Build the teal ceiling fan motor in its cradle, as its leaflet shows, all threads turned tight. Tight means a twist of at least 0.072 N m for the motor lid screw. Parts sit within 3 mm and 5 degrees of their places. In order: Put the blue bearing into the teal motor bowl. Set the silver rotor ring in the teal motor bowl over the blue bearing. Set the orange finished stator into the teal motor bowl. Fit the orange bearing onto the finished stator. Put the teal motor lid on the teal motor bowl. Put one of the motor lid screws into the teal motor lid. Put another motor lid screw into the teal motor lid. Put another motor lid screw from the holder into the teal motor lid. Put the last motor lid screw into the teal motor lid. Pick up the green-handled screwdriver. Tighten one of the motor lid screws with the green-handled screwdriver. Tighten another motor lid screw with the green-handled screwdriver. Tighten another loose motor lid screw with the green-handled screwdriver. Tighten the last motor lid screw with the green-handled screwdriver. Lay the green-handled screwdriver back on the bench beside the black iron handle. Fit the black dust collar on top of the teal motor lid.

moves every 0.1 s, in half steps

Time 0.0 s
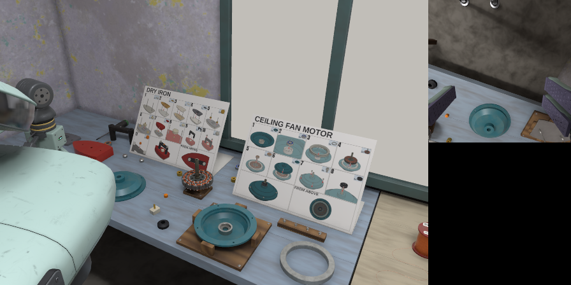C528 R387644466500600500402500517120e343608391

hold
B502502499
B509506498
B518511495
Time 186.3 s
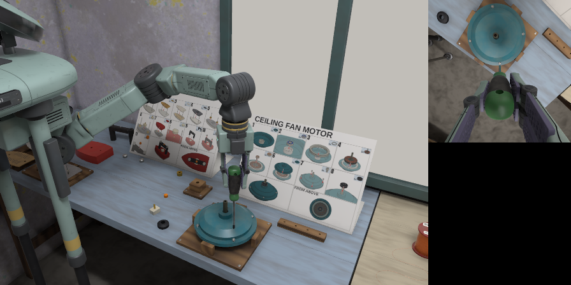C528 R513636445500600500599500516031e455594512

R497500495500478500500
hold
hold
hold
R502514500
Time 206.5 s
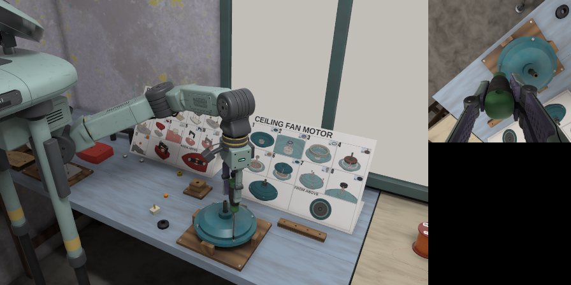C528 R513645444500600500455500589031e461607514

R500498500500378500500
R502498500500378500500
R502500500500374500500
R500500502500376500500
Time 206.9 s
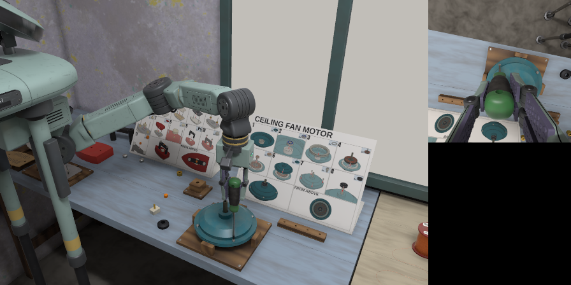C528 R513645444500600500403500523031e459604514

R500500502500376500500e490474499
R500500502500376500500
R500498500500374500500
R500498500500378500500e499496498
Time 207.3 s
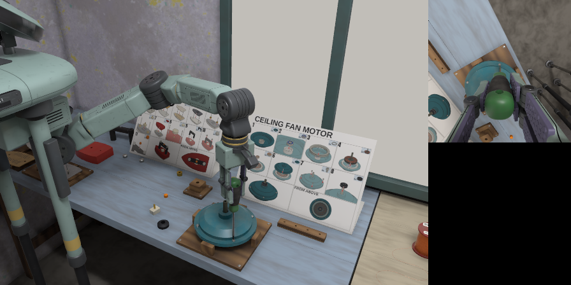C528 R513645445500600500419500441031e457599514

R500498500500374500500
R500502500500376502500e500500500
R498500500500376500500e504504499
R498500500500376500500
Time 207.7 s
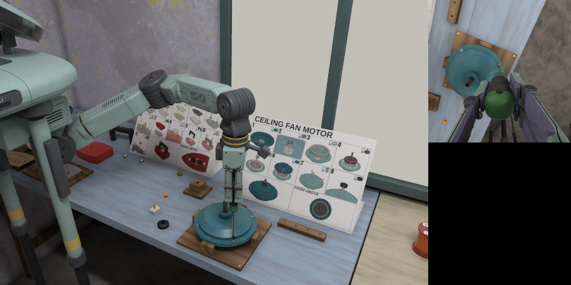C528 R513645444500600500495500400031e457599514

R500500500500378500500e498496500
R500498500500376500500e500500500
R498500500500376500500
R498500500500374502500e502504500
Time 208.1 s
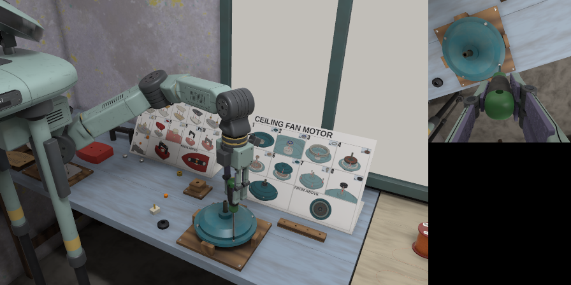C528 R513645444500600500573500432031e457599514

R500498500500376502500e502504499
R500500500502386500500
R500506500502422500500
R500512500500476500500
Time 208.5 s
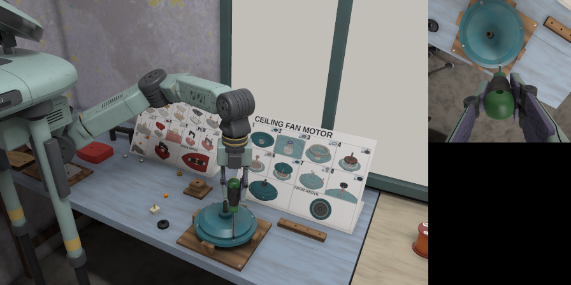C528 R513646444500600500600500500031e457598514

R500510500498542500500
R500504500498594500500
R500502500500618500500
R500502500500624500500
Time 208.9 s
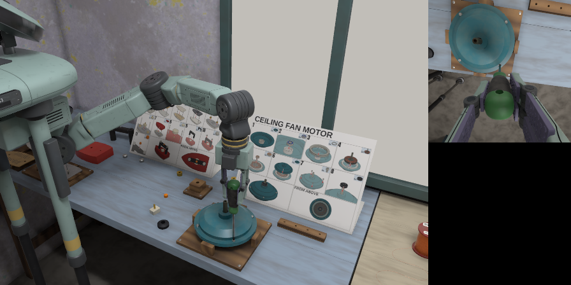C528 R513647445500600500587500452031e458601515

R500502500500626502500
R500502500500624502500
R500502500500622502500
R500502500498624501500
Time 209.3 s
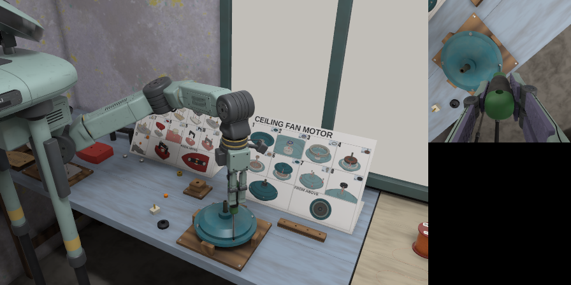C528 R513647444500600500518500402031e460605515

R500502500498624501500
R500502500500626502500
R500502500500624502500
R500502500500624502500
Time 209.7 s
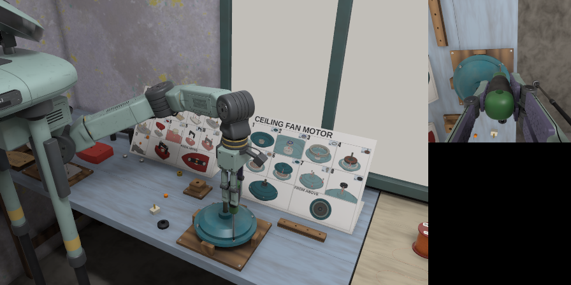C528 R513647444500600500437500423031e461608515

R500502500500626502500
R500502500500626502500
R498502500500626500500
R498502500500624500500
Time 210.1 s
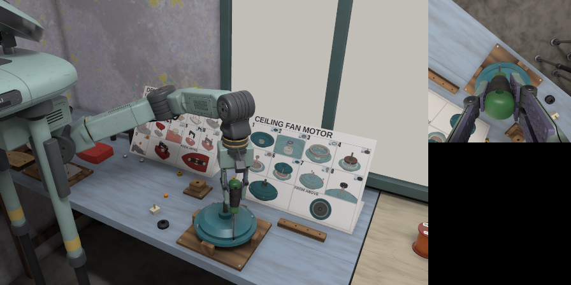C528 R513647444500600500400500499031e462611515

R500502500500626500500
R500502498500624502500e496490499
R500502500500626500500
R498502500500624500500
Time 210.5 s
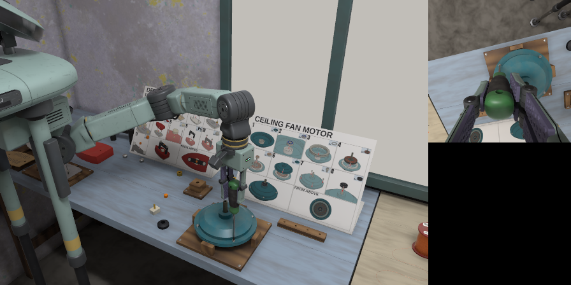C528 R513647444500600499436500577031e462610515

R500502500500622500500
R500502500500616500500e503502497
R500502500500578500500
R500502500500532500500
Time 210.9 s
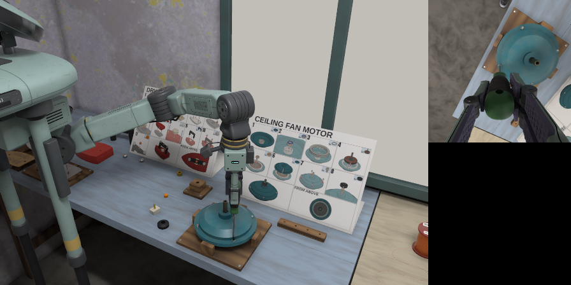C528 R513647444500600500505500600031e462611515

hold
hold
R500496498
R500490498500492500500
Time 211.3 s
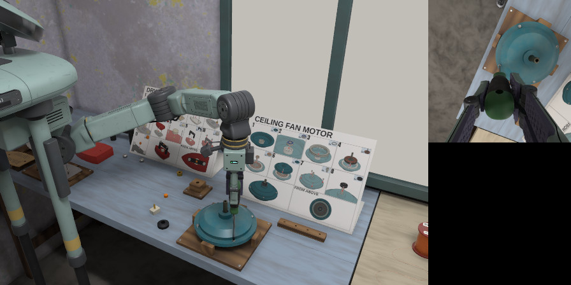C528 R513646444500600500508500600031e462611515

R500490498500452500500
R500494500500406500500
R500498500502380500500
R500498500500376500500
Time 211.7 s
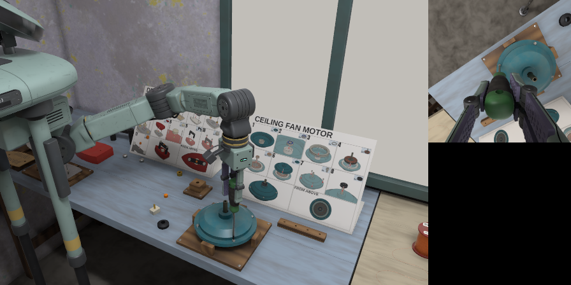C528 R513645444499600500447500585031e461609514

R500498500500378500500
R501500502500374500500
R501500502500372500500
R500498500500374500500
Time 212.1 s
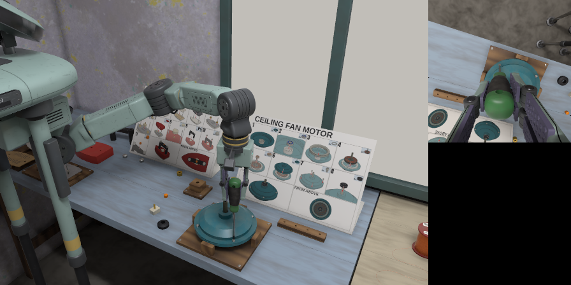C528 R513645444500600500401500514031e460605514

R500498500500376500500
R500498500500374500500
R500500502500374500500
R500500502500376500500
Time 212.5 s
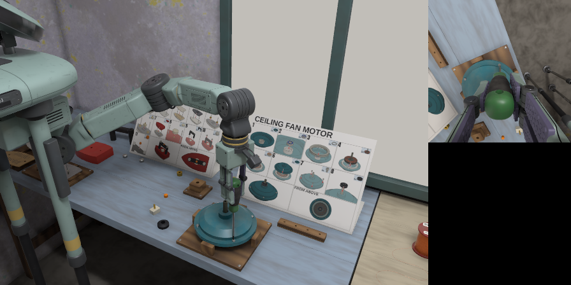C528 R513645444500600500426500432031e458602514

R500500502500374500500
R500500500500374500500e499494498
R500498500500374500500
R498500500500376500500e499496498
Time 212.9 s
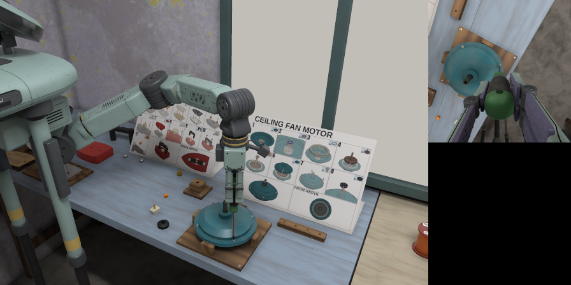C528 R513645445500600500505500400031e457599514

R498498500502374500500e500502498
R498500500500374500500
R500500500500376500500e502504500
R500500500500376500500
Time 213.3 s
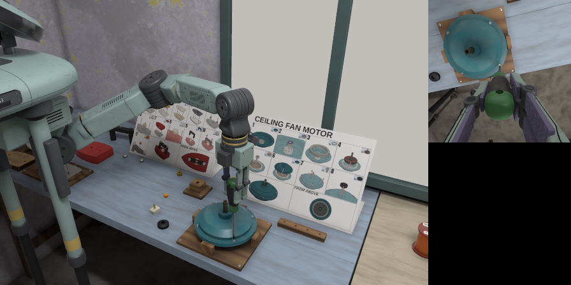C528 R513645445500600500580500441031e457599514

R500500500500374502500
R500500500500384500500e495486497
R500506500500424500500
R500512500500476500500
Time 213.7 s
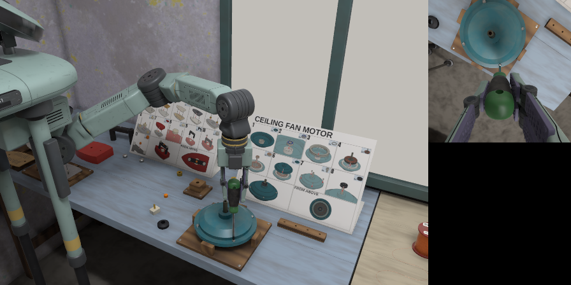C528 R513646444500600500600500502031e457598514

R500510500500544500500
R500504500500592500500
R500502500500620500500
R500502500500624502500
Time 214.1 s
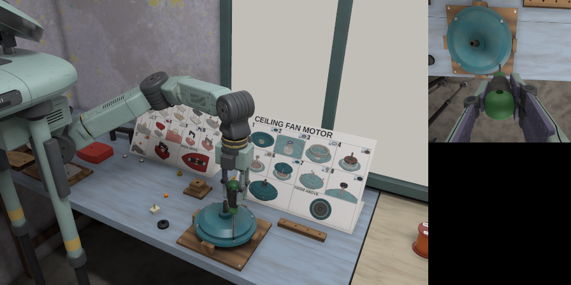C528 R513647444500600500582500443031e458600514

R500502500500626500500
R500502500500626502500
R500502500500624502500
R500502500500626502500
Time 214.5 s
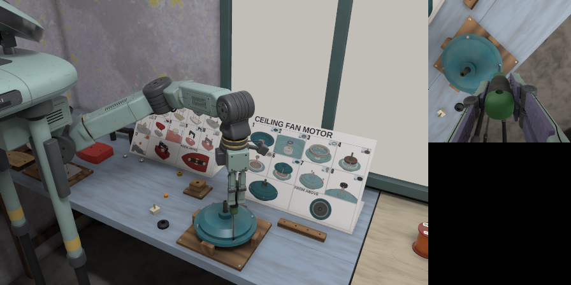C528 R513647444500600501508501400031e459604515

R500502500500626502500e503512503
R500502500500624502500
R500502500500624502500
R500502500500626502500
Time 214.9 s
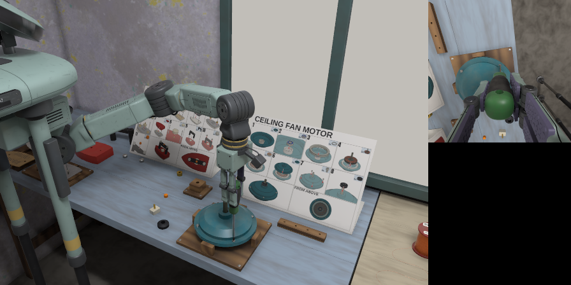C528 R513647444500600500429500430031e460607515

R500502500500624502500
R500502500500626502500
R500502500500624500500
R500502500500622500500
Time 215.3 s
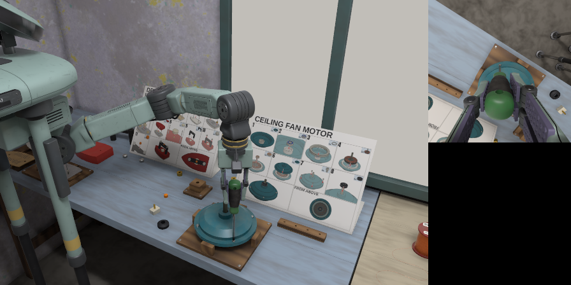C528 R513647444500600500400500510031e462610515

R500502500500624500500
R500502500500626500500e500502500
R500502500500622500500e499492498
R498502500500624500500
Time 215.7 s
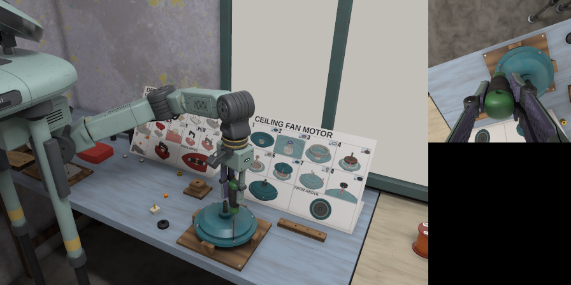C528 R513647444500600499443500582031e462610515

R498502500500626500500
R500502500500618500500
R500502500500576500500
hold
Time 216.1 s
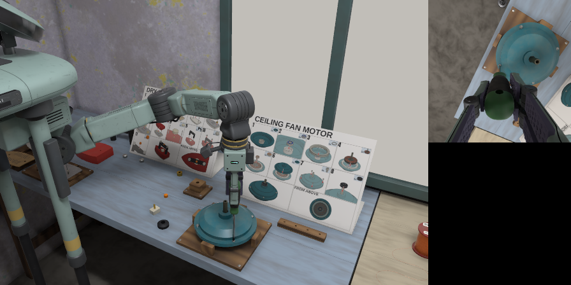C528 R513647444500600500507500600031e462612515

hold
hold
R500496498500500500500
R500490498500494500500
R500488498500452500500
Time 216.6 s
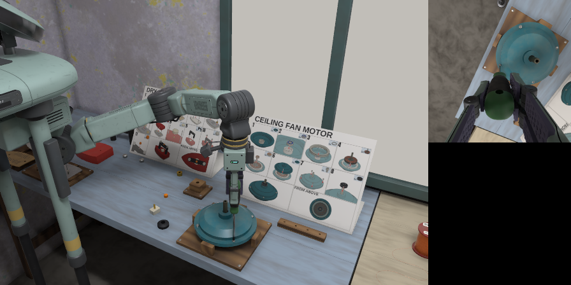C528 R513646444500600500504500600031e462611514

R500494500500406500500
R502498500500380500500
R502500500500374500500
R500498500500374500500
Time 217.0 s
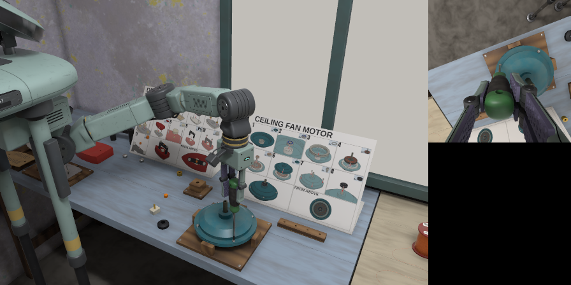C528 R513645444500600500429500570031e461609514

R500500502500374500500
R500500502500376500500
R500500500500378500500
R500498500500376500500
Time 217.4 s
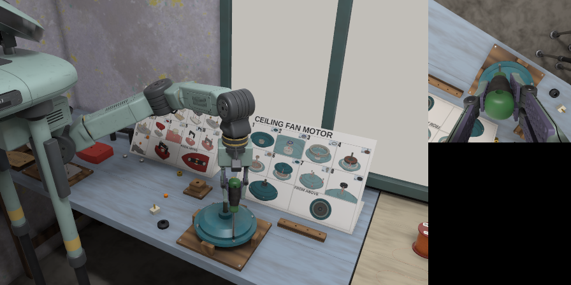C528 R513646444500600500400500490031e460605514

R500498500500378500500
R501498502500376500500
R500500502500374500500
R500500502500374500500
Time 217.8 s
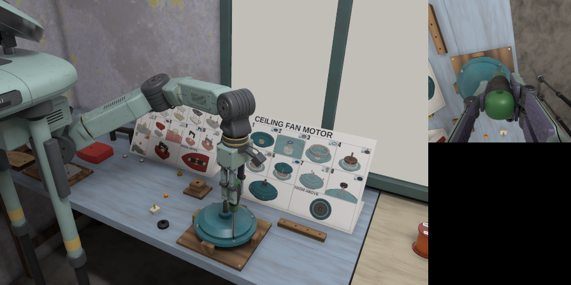C528 R513645444500600500443500418031e458602514

R500500500500376500500
R500500500500374500500e496490499
R500498500500376500500e500500502
R498500500500374500500
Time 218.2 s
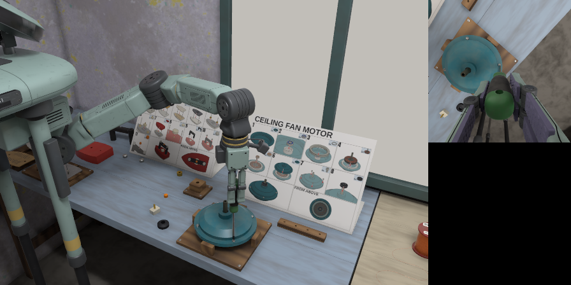C528 R513645445500600500527500404031e458599514

R500500500500374500500e500500500
R498498500500374500500e502504499
R498500500500376500500
R500500500500378500500e502502499
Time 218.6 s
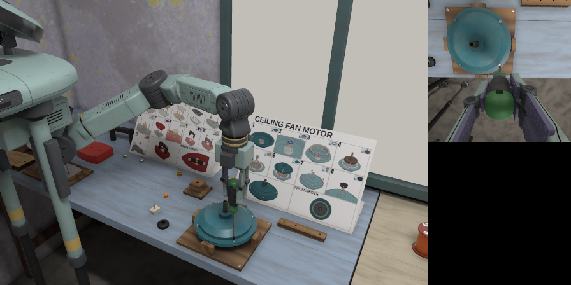C528 R513646444500600500591500459031e457599514

R500500500500384500500
R500506500500422502500
R500512500500476500500
R500510500500538500500
